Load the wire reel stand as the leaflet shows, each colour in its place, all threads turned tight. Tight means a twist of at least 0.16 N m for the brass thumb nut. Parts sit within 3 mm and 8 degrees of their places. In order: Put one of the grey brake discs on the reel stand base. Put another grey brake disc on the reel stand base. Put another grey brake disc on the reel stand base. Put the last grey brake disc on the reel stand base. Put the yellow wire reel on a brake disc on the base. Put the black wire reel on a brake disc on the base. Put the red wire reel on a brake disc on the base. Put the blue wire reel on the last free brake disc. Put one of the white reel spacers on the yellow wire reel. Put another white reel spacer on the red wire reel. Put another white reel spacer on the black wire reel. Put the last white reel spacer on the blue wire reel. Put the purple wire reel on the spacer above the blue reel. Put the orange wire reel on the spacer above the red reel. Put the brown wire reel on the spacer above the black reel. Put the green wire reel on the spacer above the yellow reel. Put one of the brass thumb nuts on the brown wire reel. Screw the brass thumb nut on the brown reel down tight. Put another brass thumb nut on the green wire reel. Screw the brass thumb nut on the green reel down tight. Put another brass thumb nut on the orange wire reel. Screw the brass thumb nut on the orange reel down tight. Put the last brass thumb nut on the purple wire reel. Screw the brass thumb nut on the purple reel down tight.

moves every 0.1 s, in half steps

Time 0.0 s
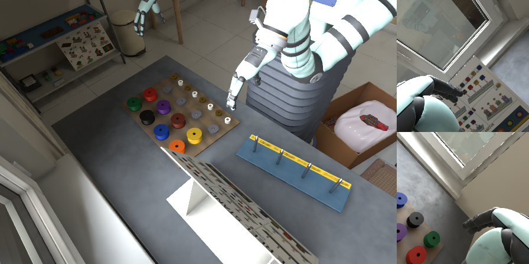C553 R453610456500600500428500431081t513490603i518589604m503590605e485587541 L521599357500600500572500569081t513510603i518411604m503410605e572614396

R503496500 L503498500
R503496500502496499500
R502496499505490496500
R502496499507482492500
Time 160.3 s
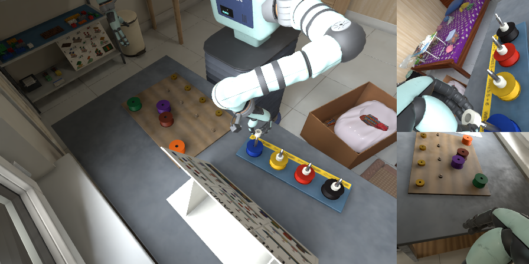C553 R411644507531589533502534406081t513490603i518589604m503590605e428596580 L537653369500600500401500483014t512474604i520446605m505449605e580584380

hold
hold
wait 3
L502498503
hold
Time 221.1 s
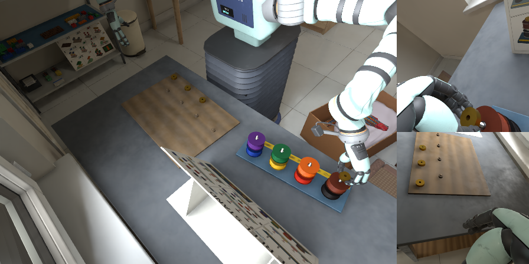C553 R411644507531589533502534406081t513490603i518589604m503590605e428597580 L590654329500600500462500592019t513477604i520444605m505446605e626580404

L500496503
hold
Lt501488497
Lt501489497i499508498m500503499
L501498502t500491497i499507498
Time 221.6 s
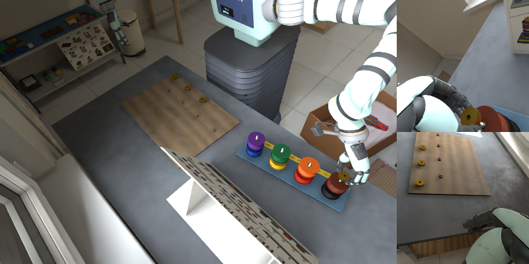C553 R411644507531589533502534406081t513490603i518589604m503590605e428597580 L590654329500600500462500592020t514477605i519443605m506445606e626580404

L502500503m500502499e502510499
L504504505e502510499
L502504503t501489497m500503498e498502497
L501504502t501487496i499508498m500504498e492496493
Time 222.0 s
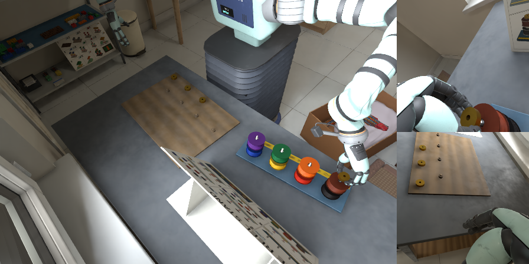C553 R411644507531589533502534406081t513490603i518589604m503590605e428597580 L590655329500600500462500592020t513477604i519444605m506445605e626582404

L501506502e492496493
L501508502e492496493
L501506502e491496492
L501504502
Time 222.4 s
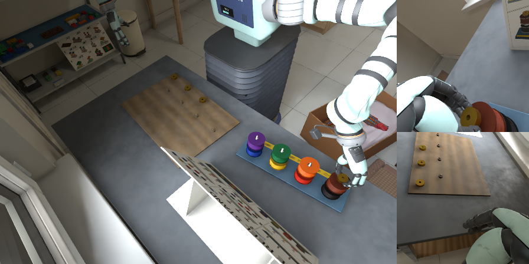C553 R411644507531589533502534406081t513490603i518589604m503590605e428597580 L590657329500600500462500592020t513477604i520444605m506445605e625581403

hold
L501498502
hold
hold
L501498502500540500500
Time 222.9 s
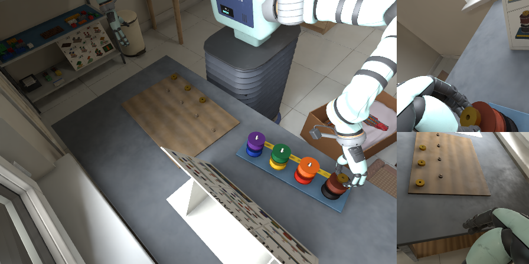C553 R411644507531589533502534406081t513490603i518589604m503590605e428597579 L590657329500600500466500594019t513477604i520444605m506445605e625581403

L501500502500578500500
L501500502500590500500
L501500502501586502500t501491498i499507498m500503499
L502498499498552501500t500497500i500503500m500502500
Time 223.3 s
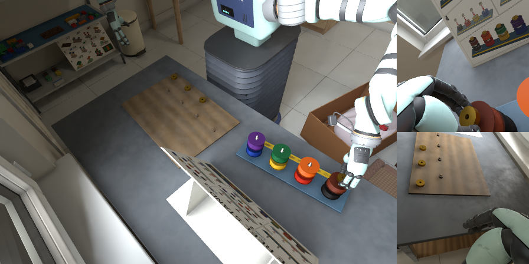C553 R411644507531589533502534406081t513490603i518589604m503590605e428597579 L590658329500600500527500596020t513476604i519443605m506445605e630581408

L500498500498512501500t500501500i500501500m500501500
L500500503503468500500t500501500i500499500m500498500
L500500503502432499500t500502500i500498500m500497500
L501496502499412498500t500502500i500497500m500497500
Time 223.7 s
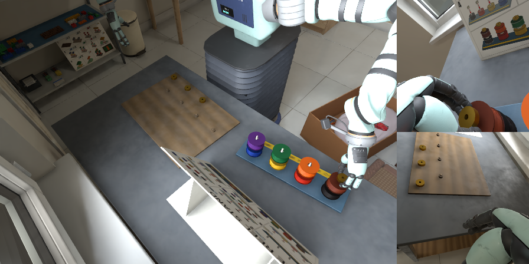C553 R411644507531589533502534406081t513490603i518589604m503590605e428597579 L590658329500600501496499600025t513479604i520441606m506443605e628580407

L501494502497400500500t500505500i500496500m500495500
L500494503497396500500t500505500
L497496502499396498500
L497496502500396500500t500501500
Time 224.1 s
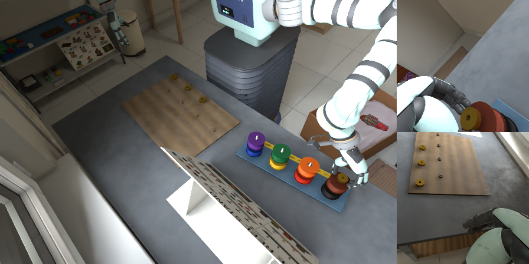C553 R411644507531589533502534406081t513490603i518589604m503590605e428597579 L590657329499600500426499568033t513484604i520438606m506438605e619580398

L500496503500398500500
L500496503500398497500e419506448
L497496502500396497500
L496494501500396497500
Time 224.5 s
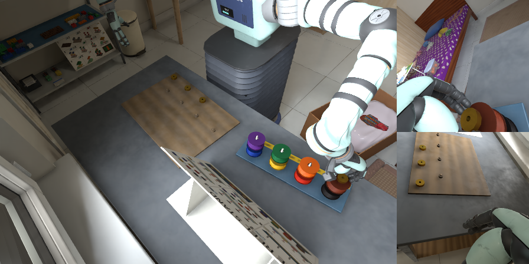C553 R411644507531589533502534406081t513490603i518589604m503590605e428597580 L590657329499600500400499496033t513483604i520438606m506438605e604582388

L497496502502396499500
L498496501500398500500
L500496500500400500500i500502500
L498496501500426500500t500495500i500506500m500505500
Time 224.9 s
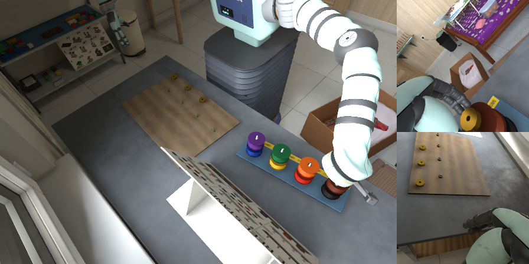C553 R411644507531589533502534406081t513490603i518589604m503590605e428596580 L589657329499600500431500428032t513483604i520439606m506438605e589589381

L498496501500468500500
Li500506499m500505500
Lt500497500i500501499m500505500
L502498503t500497500
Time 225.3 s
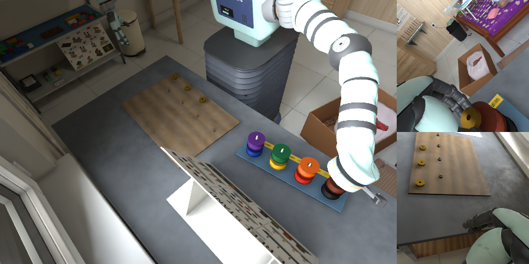C553 R411644507531589533502534406081t513490603i518589604m503590605e428596580 L589657329499600500437500423024t513479604i520442605m506444605e586592380

Li500503499m500501499
Lt500492498i499506499m499502498
Li499506499m499503498
Lt501491498i499506499m500504499
Lt501492498
L502496503
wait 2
L504498505499544498500
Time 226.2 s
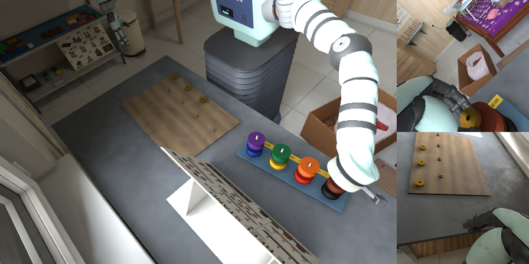C553 R411644507531589533502534406081t513490603i518589604m503590605e428596580 L589657329499600500437500423021t512478604i520444605m506445605e587592380

L504498505499586498500
L504496505500600500500t501490498
L504496502500602500500t501489497i500505499
L504496502501602502500t501487497i500506499m500503499
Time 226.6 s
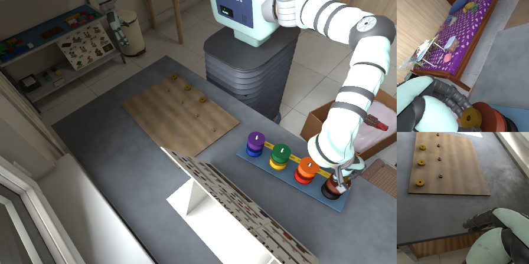C553 R411644507531589533502534406081t513490603i518589604m503590605e428596580 L590657329500600500401500484021t513479604i520444605m506446605e599583385

L504496502501602502500t501486497
L503498500498602501500i499507499m500504499
L504498499498602501500t500486496i499508498
L504498499500602500500
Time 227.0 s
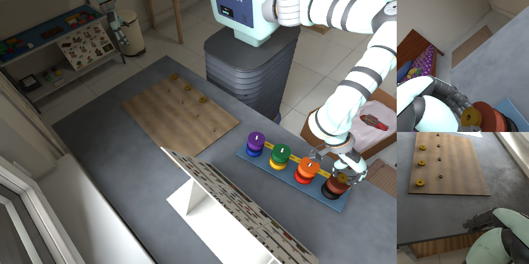C553 R411644507531589533502534406081t513490603i518589604m503590605e428596580 L590657329500600500419500559020t514478604i520444606m506446605e615580395

L504498499500602500500
L503498500501602502500
L503498500501602502500e543502545
L503498500501600502500
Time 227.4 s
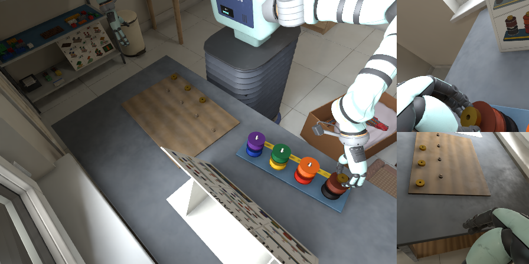C553 R411644507531589533502534406081t513490603i518589604m503590605e428597579 L590657329501600501485499599019t513477604i521444606m506445605e627580405

L501498502501592502500t501490497i498507498
L502496499498560501500t501496499i499503499m500502499
Lt500501500i500501500m500501500
L502498503501476502500t500501500i501499500m500499500
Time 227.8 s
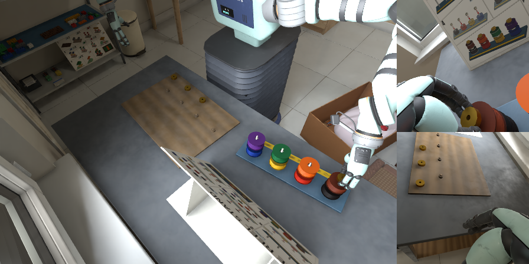C553 R411644507531589533502534406081t513490603i518589604m503590605e428597579 L590657329500600500530500595021t513478604i520443606m506445605e630580408

L501498504501436502500t500501500i501498500m500498500
L501498502500414500500t500502500i500498500m500498500
L501496502497402500500t500504500i500495500m500496500
L501496502499396498500t500504500i499495499m500495499
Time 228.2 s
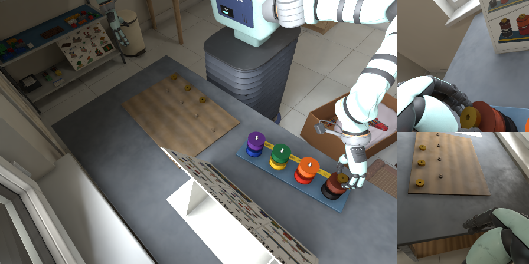C553 R411644507531589533502534406081t513490603i518589604m503590605e428597580 L590657329499600501471499596027t513480604i521440606m506441605e626579404

L501496502499396498500i499497500m500496500
L498496501499396498500
L498498501500396497500e424508442
L500498503502396499500t500501500
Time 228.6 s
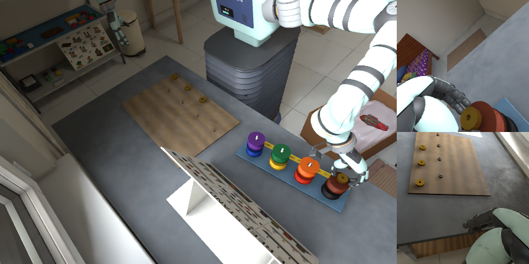C553 R411644507531589533502534406081t513490603i518589604m503590605e428597580 L590658329499600500412499547033t513483604i520437606m506437605e613581393

L498494501500396497500i500501500
L498496501500396497500
L497496502499396498500
L498496501500398500500
